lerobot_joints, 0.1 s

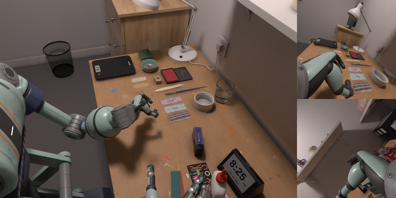R joints 11 26 18 141 47 -58 86, 495 -247 297, 56 83 1, 83 -55 10, 96, tips 15 -12 123, 21 106 124, 4 106 125, -13 107 122. L joints 31 2 -36 112 -47 -114 117, 576 159 99, 79 6 -62, 7 -100 0, 24, tips 16 -19 106, 16 -74 108, 6 -43 74, -10 -41 66. Torso joints 259. Camera 358 -503 807, 20 70 -69, 96 -28 0
{"right_j1.pos": 11.0, "right_j2.pos": 25.7, "right_j3.pos": 18.4, "right_j4.pos": 141.2, "right_j5.pos": 47.2, "right_j6.pos": -58.2, "right_j7.pos": 85.9, "right_grip.pos": 100, "right_thumb_x.pos": 14.9, "right_thumb_y.pos": -12.0, "right_thumb_z.pos": 123.1, "right_index_x.pos": 21.1, "right_index_y.pos": 105.6, "right_index_z.pos": 124.2, "right_middle_x.pos": 3.9, "right_middle_y.pos": 106.3, "right_middle_z.pos": 125.3, "right_ring_x.pos": -12.6, "right_ring_y.pos": 106.7, "right_ring_z.pos": 121.6, "left_j1.pos": 30.7, "left_j2.pos": 1.7, "left_j3.pos": -35.5, "left_j4.pos": 111.6, "left_j5.pos": -46.5, "left_j6.pos": -114.3, "left_j7.pos": 117.4, "left_grip.pos": 25, "left_thumb_x.pos": 16.3, "left_thumb_y.pos": -19.4, "left_thumb_z.pos": 106.4, "left_index_x.pos": 16.3, "left_index_y.pos": -74.2, "left_index_z.pos": 107.9, "left_middle_x.pos": 6.3, "left_middle_y.pos": -43.4, "left_middle_z.pos": 74.1, "left_ring_x.pos": -10.1, "left_ring_y.pos": -40.5, "left_ring_z.pos": 66.0, "t1.pos": 259.1}

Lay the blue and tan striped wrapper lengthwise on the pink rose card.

{"done": true}
